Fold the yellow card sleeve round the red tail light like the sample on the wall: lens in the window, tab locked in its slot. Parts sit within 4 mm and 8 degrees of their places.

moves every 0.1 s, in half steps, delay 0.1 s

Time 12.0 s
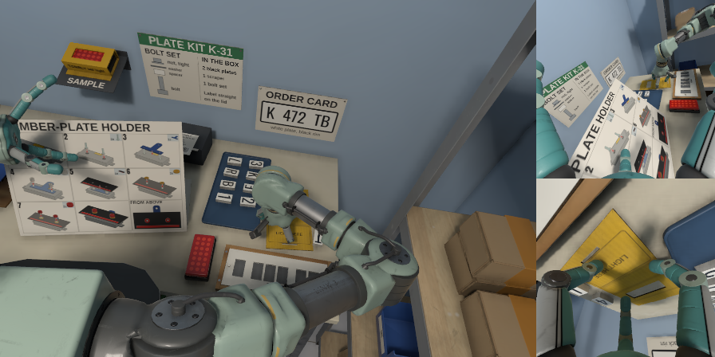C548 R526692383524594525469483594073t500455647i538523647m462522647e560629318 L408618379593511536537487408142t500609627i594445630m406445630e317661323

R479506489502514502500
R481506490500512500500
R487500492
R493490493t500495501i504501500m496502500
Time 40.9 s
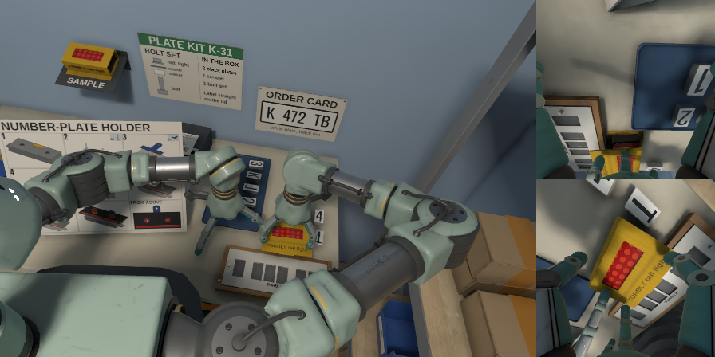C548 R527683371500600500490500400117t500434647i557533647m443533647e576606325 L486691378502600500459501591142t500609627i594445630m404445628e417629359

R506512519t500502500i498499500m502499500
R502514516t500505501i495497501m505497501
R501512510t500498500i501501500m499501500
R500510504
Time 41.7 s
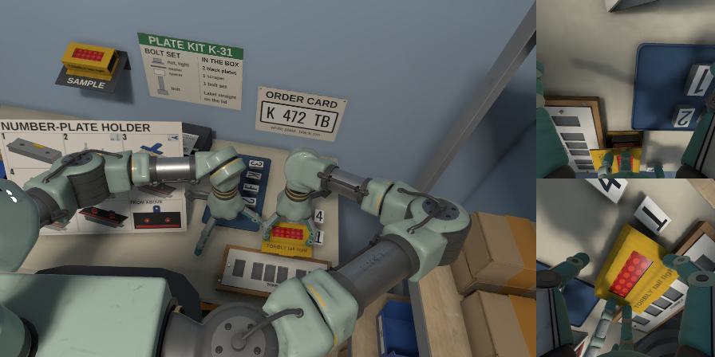C548 R528685375500600499491499400114t500436647i555535646m445535646e575608327 L486691378502600500459501591142t500609627i594445630m405444628e417629359

R500506516i501496500m498496500 L498502518
R500504518m499495500 L498502520m501503502
R500504516i499495501 L498502518m501504502
R501504512m502495501 L498500516
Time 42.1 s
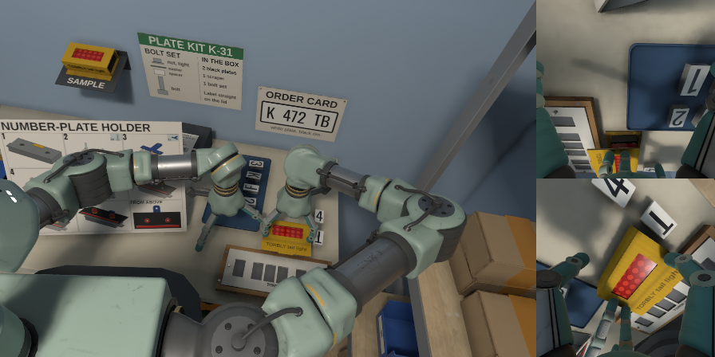C548 R528686378500600499491499400116t500436647i558533646m442533646e573608329 L487691381502600500460501592142t500609627i594445630m405443628e419628359

Ri498496501 Lm500504502
R500504502i497496501m503496501 Lm500505502
Ri497496501m504497501
Ri496496501 Lm501504502
Ri496495501m505496502
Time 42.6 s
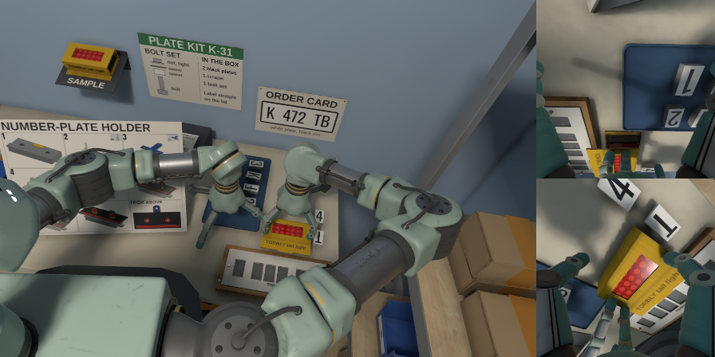C548 R528686379500600499491499400115t500436647i558532646m442532646e573608329 L487691382502600500460501592142t500609627i594445630m404445629e419628359

Ri495495501m506496502
R500504502 L496502503
R501504506i495496501m507496501 L497502508
R503504512 L497502512m501502502
R502504516i496498501m506496501 L498502514
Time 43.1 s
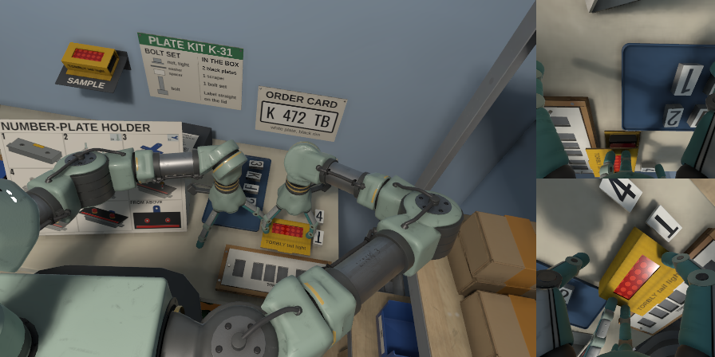C548 R528685381500600499491499400112t500436647i555531647m444532647e573608330 L487691383502600500460501592142t500609627i594445630m404445628e420628359

R502504516 L498500514
R503504512 L499500510m503503503
R501504506 L499500506
hold
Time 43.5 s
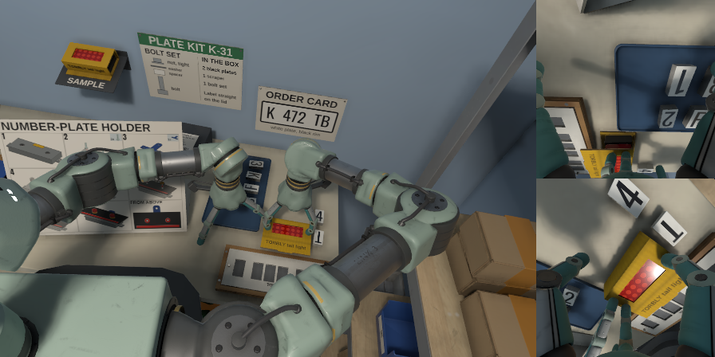C548 R529686383500600499491499400111t500436647i554532647m446532647e572608331 L487692385502600500460501591142t500609627i594445630m404445628e421627358

Lm503503503
Ri499498501
Ri499498500m502497500
Ri500498500m502498500
R499498492502504498500m501498500
R498494482502510498500
R494492463502510498500i500500501m500499501
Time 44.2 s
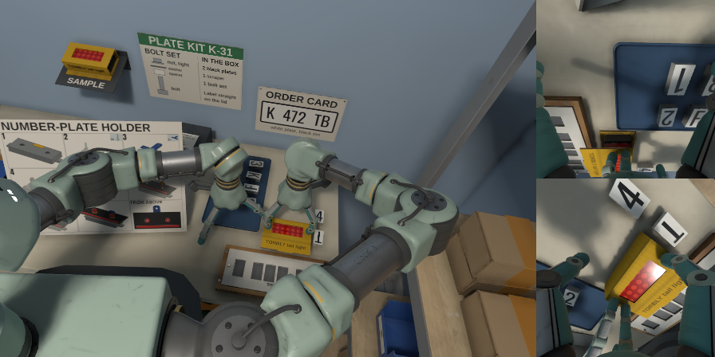C548 R529685383500600499490499400109t500436647i554530647m447530647e572608331 L487691386502600500460501592142t500609627i594445630m405445629e421627358

R491494444t500499500i502502500m499501501 L494500499
R490498434i502503500
R489504438498500500500m498502500
R493512459494500501500m498503500
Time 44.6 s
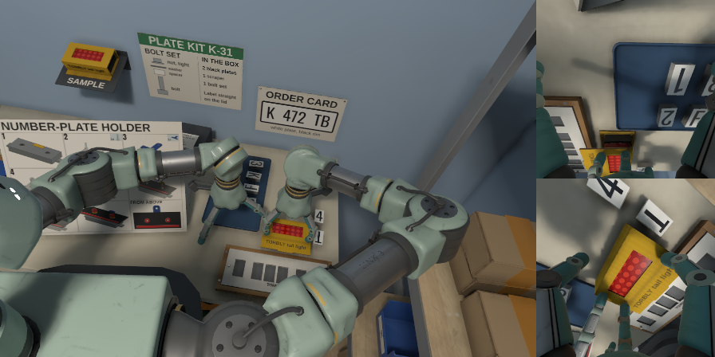C548 R528685374500600500486500401111t500435647i556532647m446530647e576608325 L487691386502600500460501592142t500609627i594445630m405445629e421627359

R496518481488500503500 Lm501503502
R498520496486500500500m498504500 L496498500
R500520502488500501500t500502500i498499500m501502500e485504522 L498496500
R500518504t500506500i495497500m505498500 L500490500
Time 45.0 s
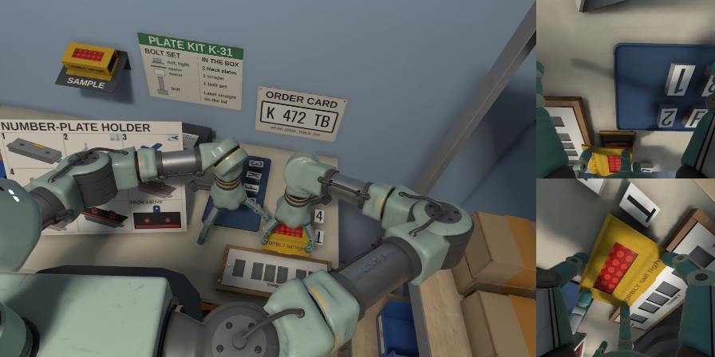C548 R527687371499600494486494401114t500435647i556532647m444532647e575608327 L487691386502600500460501591142t500609627i594445630m404445628e421627358

R501514508t500512500i487493501m513492501 L502486498
R501512510502500498500t500517500i478487501m522487500 L501484490
R503512512506500499500t500521499i471482499m529482498 L500484482500502500500m500499500e500500502
R501514508512500497500t500517499i476484498m523483498 L499488476500504500500m499498499e494506501
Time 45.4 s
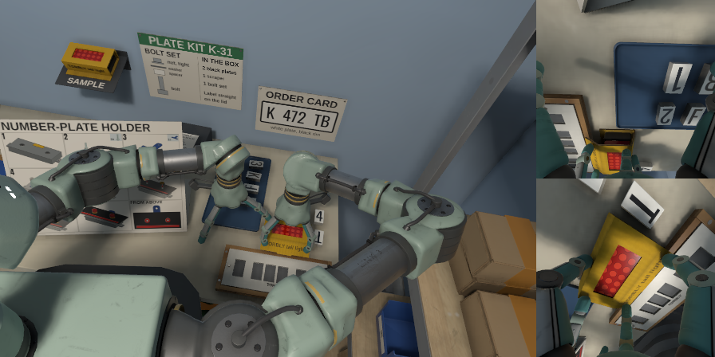C548 R527689372499600492486492401100t500443647i549532647m451532647e574608328 L488689385500600500459500591142t500609627i594445630m406447630e422625358

R502518504517500496500t500514499i483485499m515486499 L497492473500504500500m499498498
R500522500523500497500t500509499i491488500m508488500 L499496476500504500500
R502526498525500497500t500505500i495490501m503490501 L501498478500504500500
R502528498521500496500t500502500i498492501m500492501 L500500486
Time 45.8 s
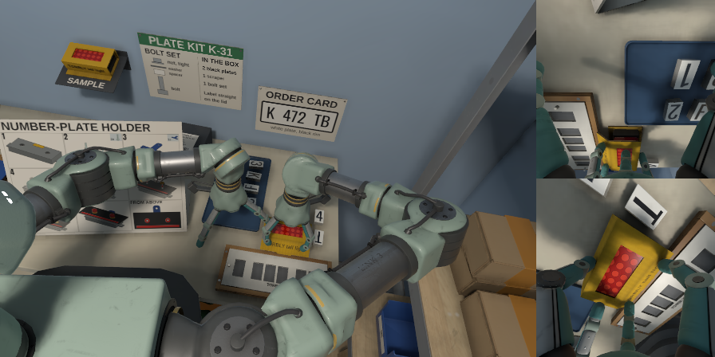C548 R527688372500600499487499401096t500446647i546534646m456533646e575609326 L487688381501600500461500592142t500609627i594445630m405446629e420626359

Rt500501500i500493501m498493501 L501500492
Rt500499500i501494501m496495501
Ri503494501m495494502
Rt500501500i504496501m496496501
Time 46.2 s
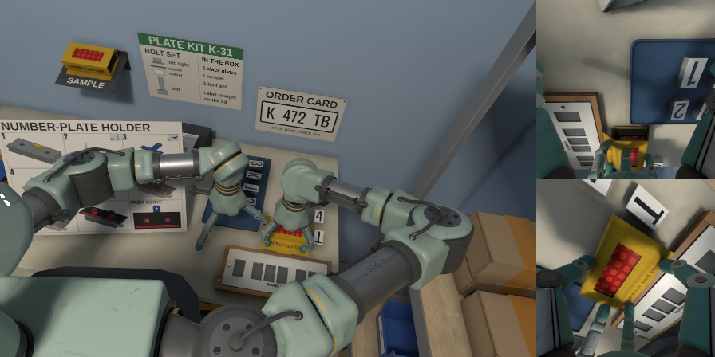C548 R527690372501600505487505401099t500442647i547532646m453532646e576611325 L488689379501600500462500593142t500609627i594445630m406446630e420627359

Rt500501500m497497501
Rt500501500i503497500
L497494496
Ri503498500m498498500 L498494496
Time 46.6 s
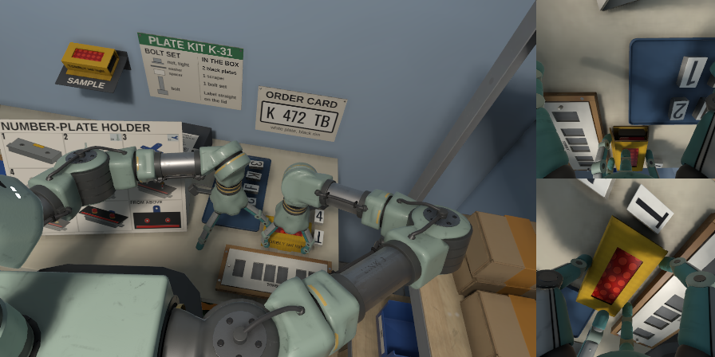C548 R527692373501600506487506401103t500440647i549532646m450532647e576611324 L488688379501600500462500593142t500609627i594445630m406446630e420626359

Rt500502500 L498494496
hold
hold
hold
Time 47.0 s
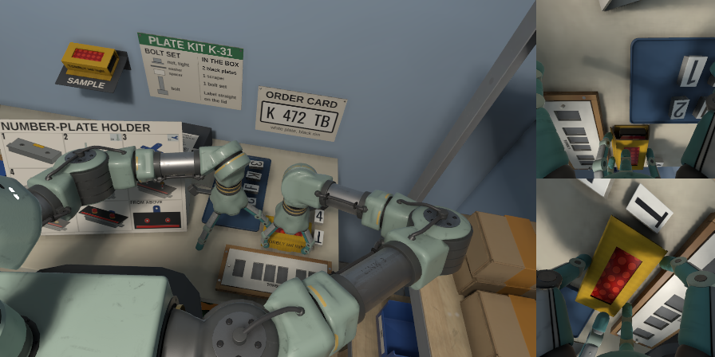C548 R527692373501600506487506401105t500439646i550532646m449532647e576611324 L488688379501600500462500593142t500609627i594445630m406446630e420626359

R500498502486500502500t500502500m498498500 L495498505
R500494504471500505500t500500501i503499500m497498500 L497500512
R499494508459500505500t500497500i505500500m495500500 L498502518
R499494512457500505500t500501500i502498500m498498500 L500504518
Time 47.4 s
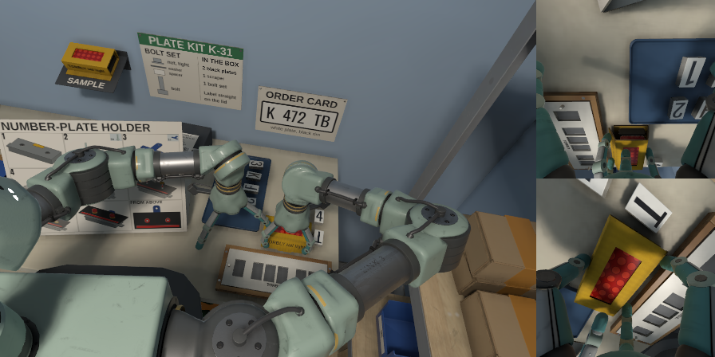C548 R528691372500600496487496401108t500437647i552533646m448533646e574610328 L488688380501600500462500593142t500609627i594445630m406446630e420626359

R499494512467500504500 L498504514
R499494510479500504500i498496500m503496500
R497494506t500511501i490492501m509492501 L498498500
R497496506496500500500t500519500i479486500m520486500
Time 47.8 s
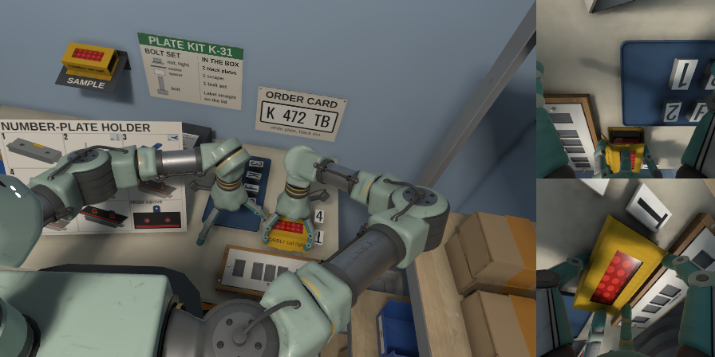C548 R528691374497597478487478403109t500437646i553532646m447532646e569610334 L488689383501600500462500593142t500609627i594445630m406446630e421626359

R499498506496500500500t500528498i469480496m530481496
R499498506t500527497i472482495m528482495 L498498498
R500500504t500528496i479484494m521484494
R498498502500500500500t500520498i493490498m507490498 L498498498
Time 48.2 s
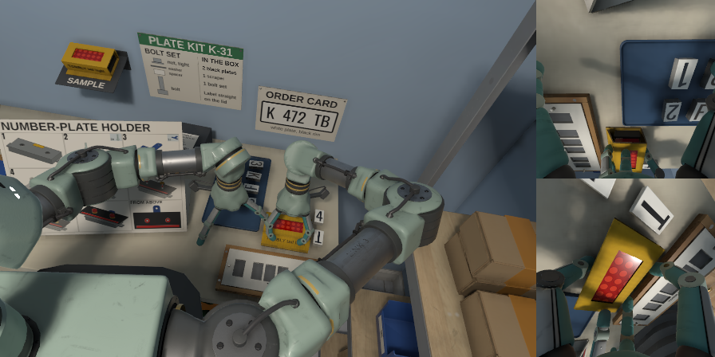C548 R528691375497597475487475404074t500445647i531525646m469525646e568610336 L488689383501600500462500593142t500609627i594445630m406446630e421626359

R500498502500500500500t500515499i500493500m499493500
Rt500511499i505495500m495495500
Rt500509500i507496501m493497501
R498498498t500507500i509497501m491497501
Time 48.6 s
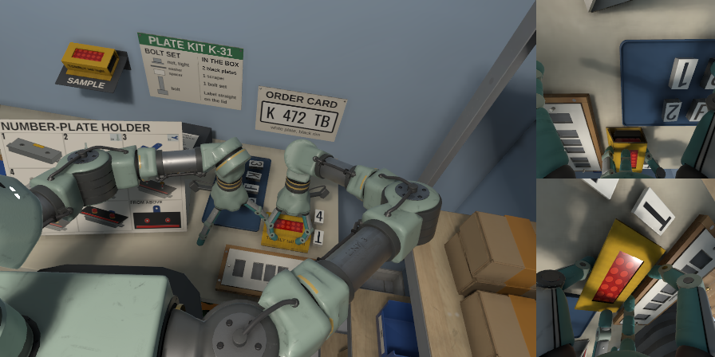C548 R528691376497597475487475404076t500446647i532526646m468526646e568610336 L488689383501600500462500593142t500609627i594445630m406446630e421626359

Rt500506500i510498501m491498501
Rt500505500m491498501
Ri507497500m493498500
Rt500504500i506497500m494498500 L498498500
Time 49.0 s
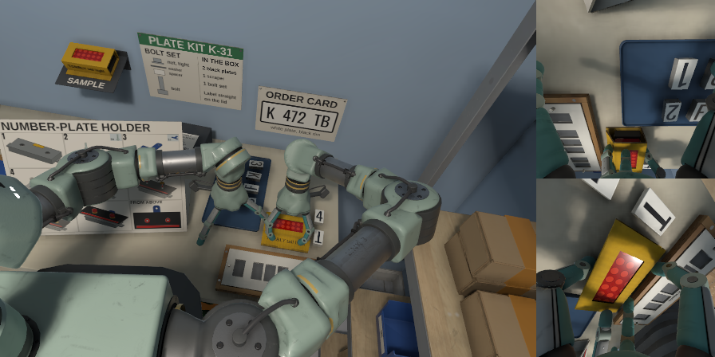C548 R528691376497597475487475404085t500445647i539528646m460528647e568610336 L488689383501600500462500593142t500609627i594445630m406446630e421626359

L498500500
Ri504497500
Rt500504500i504497500m497498500
hold
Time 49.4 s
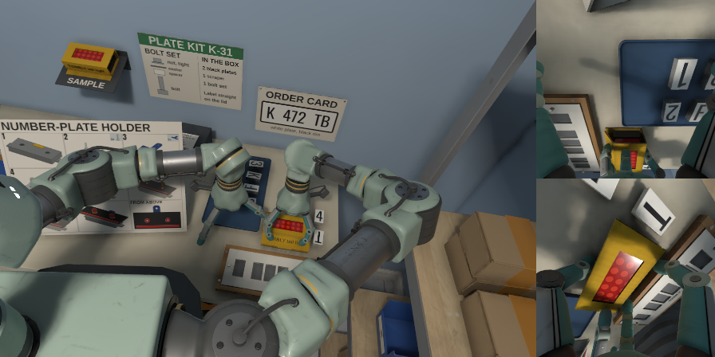C548 R528691376497597475487475404089t500445647i542529646m458529646e568610336 L488690383501600500462500593142t500609627i594445630m406446630e421626359

Rm497498500
Ri503497500
R498496496504500498500t500503500i503498500m497498500 L498496498
R497494492510500499500t500501500i505499501m495499501 L498492496
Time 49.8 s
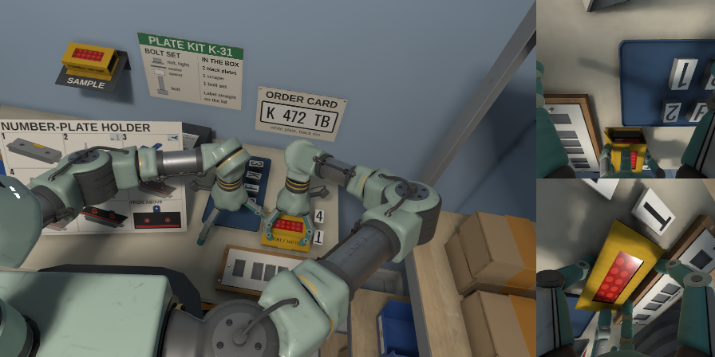C548 R528691376497597475487475404090t500445647i543529646m456529646e568610336 L488690383501600500462500593142t500609627i594445630m406446630e421626359

R495494487518500498500t500496500i509501501m492501501 L499490492
R495494487527500497500t500495500i509502500m492501500 L497490490
R495496487531500496500t500495500i508501500m493501500e526496465 L497494488
R495498489531500496500t500496500i505501500m495501500 L497494488
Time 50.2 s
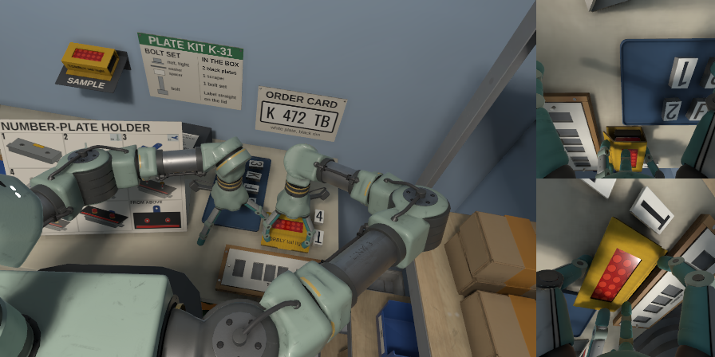C548 R528690375498599486487486402104t500440647i551531647m449531647e572609331 L488689382501600500462500593142t500609627i594445630m406446630e421626359

R495500489529500495500t500498500m496500500 L497496488
R497502490525500497500 L497498488
R497504492521500496500t500501500 L497498490
R499506492518500498500 L497498490
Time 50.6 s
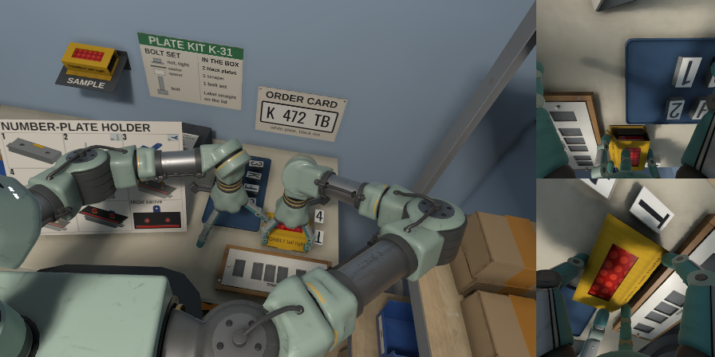C548 R527691374501600502486502401112t500436647i555532647m445532647e575610326 L488688381501600500462500593142t500609627i594445630m406446630e420626359

R497506494514500498500t500502500i499499500
Rt500505500i497498500m503498500
Rt500510501i491494501m510494501
Rt500515500i484490500m517490500
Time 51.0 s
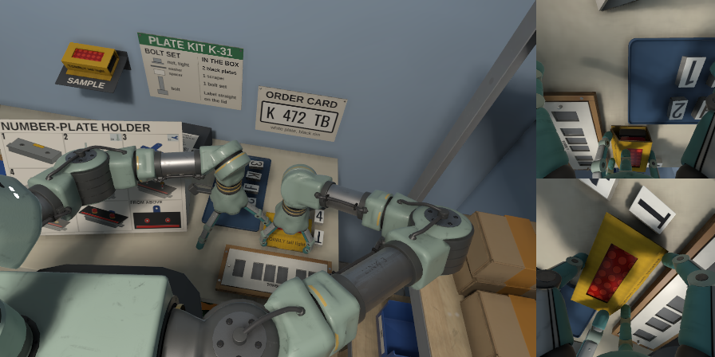C548 R527692373502600510487510401111t500437646i555532647m445532646e576611324 L488688380501600500462500593142t500609627i594445630m406446630e420626359

Rt500516500i483489500m518489500
Rt500513500i489492500m511492500
Rt500509500i495495500m504494500
Ri498495500m502495500
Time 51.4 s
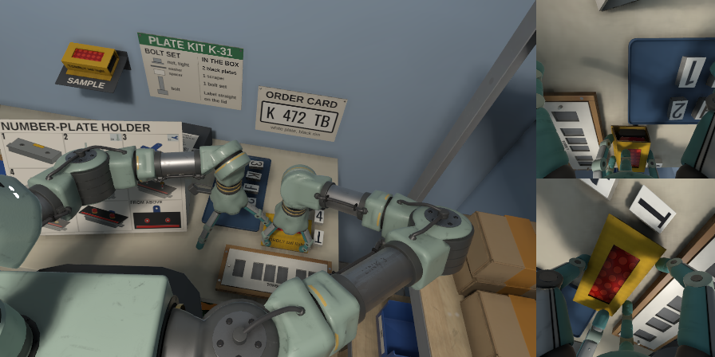C548 R527692373501600510486510401096t500440647i545529647m455529647e576611324 L488688380501600500462500593142t500609627i594445630m406446630e420626359

Rt500507500i499496500m500496500
R500498500t500506500i501497500m499497500 L497496496
Rt500504500i503498500m497498500 L495496495
R500496502498500500500t500503500i504499500m496499500
R498496504t500504500i501497500m499497500
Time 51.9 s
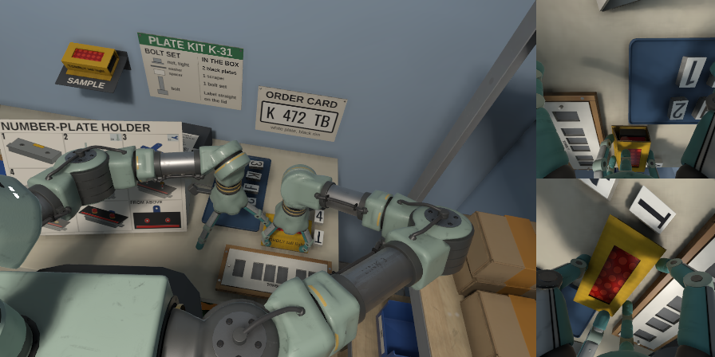C548 R527692373501600509486510401097t500440646i546530647m454530647e576610324 L488688380501600500462500593142t500609627i594445630m406446630e419626359

R498494504496500500500t500513500i490490499m511490499
Rt500521499i479484497m521484497
R500494502496500502500t500526497i472481494m528480494
Rm523482495
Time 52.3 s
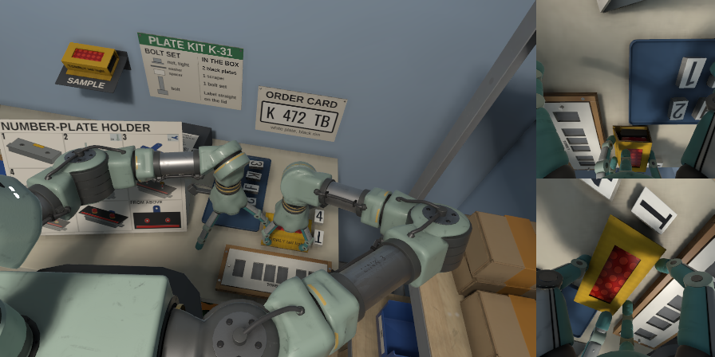C548 R527691374501600507486507401081t500443646i535526646m464527646e576610325 L487688380501600500462500593142t500609627i594445630m406446630e419626359

Rt500527496i481483494m519483494 L498498498
R498498498498500500500t500523498i490487497m511488497
R498498496500500500500t500520498i494489498m507490498 L498502496
R497498496502500498500t500517499i497491499m503491499 L497506496
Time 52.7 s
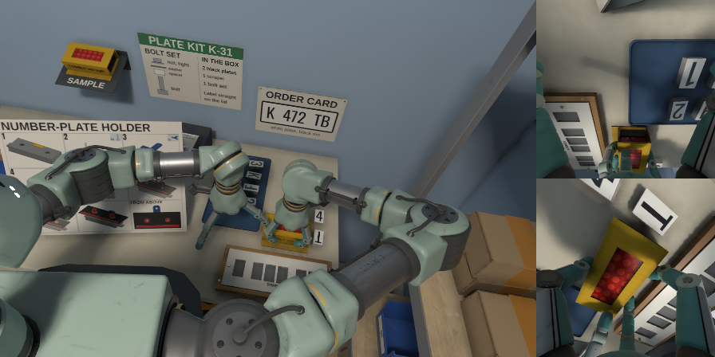C548 R527691374501600505487505401070t500446646i529524645m471524645e575610325 L487688380501600500462500593142t500609627i594445630m406446630e419626359

R497500496506500499500t500515499i498492499m501492499 L496510498
R497500496508500499500t500514500i500493500m500493500 L496510498
R498502496510500499500m499493500 L498510498
R498502496510500499500t500513500i499496500m500496500 L496510498
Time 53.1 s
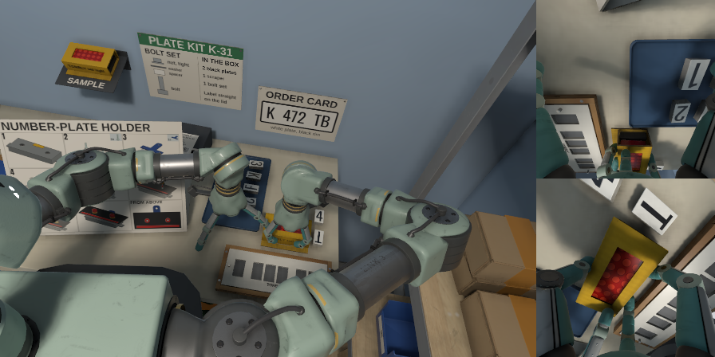C548 R527691374501600508487508401072t500445646i530524645m470524645e576610324 L487690379501600500462500593142t500609627i594445630m406446629e419628359

R498502498t500511499i503498500m497498500 L496510498
Rt500505500i510502501m490502501 L496508498m498499499
Rt500502500i514504501m484502501
Ri514504501m484502501
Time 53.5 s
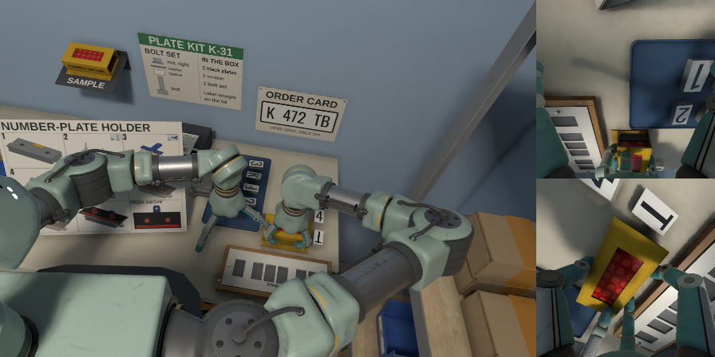C548 R527692374502599511486511402079t500445647i534527646m465526646e577611324 L487692380502600500462501593142t500609627i594445630m403444627e418629359

Ri512502501m488502501 Lm502501502
Ri508499500m492500500 L498500496m503502502
Ri502498500m497499500
Rt500499500i502499500m499500500 Lm503502503
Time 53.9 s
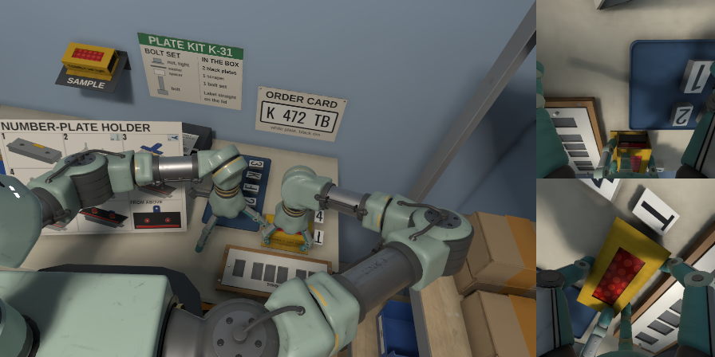C548 R527692374502599512486512402096t500445647i548529647m451528647e577611323 L487692380502600500462501593142t500609627i594445630m403444627e419629359

L496500498m503502502
Rt500497500i504501500m498502500 L498498498
Rt500497500i504501500 L500492498
R498496498t500495500i505502500m497503500 L502486496
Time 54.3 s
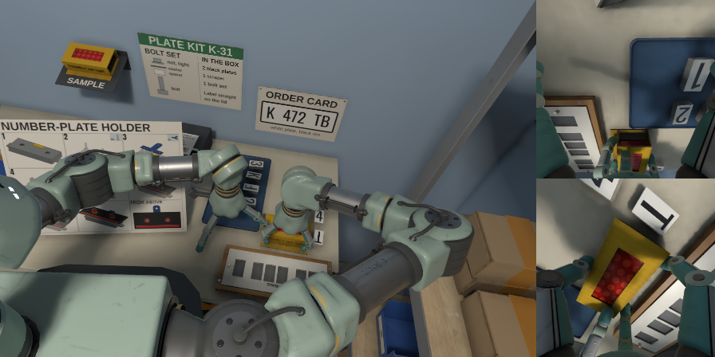C548 R527692374502599512487512402101t500442647i551529647m449529647e577611323 L488691380502600500462501593142t500609627i594445630m406446630e419628359

R498494496496500500500i502502500m498502500 L500478496
R499492494494500499500t500498500i501501500 L498472496m499499499
Lm497498498
hold
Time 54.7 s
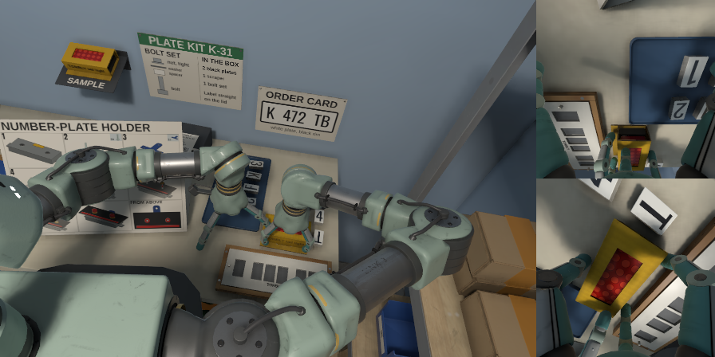C548 R527691374502600509487509401106t500439647i553530647m448530647e576610324 L488688379501600500462500593142t500609627i594445630m406446630e420626359

Lm498499499
L498496498
hold
Rt500496500i504502500m496502500
R496490498t500494500i506503500m494503500 L494490497
R496480498i505503500m495503500 L490480499
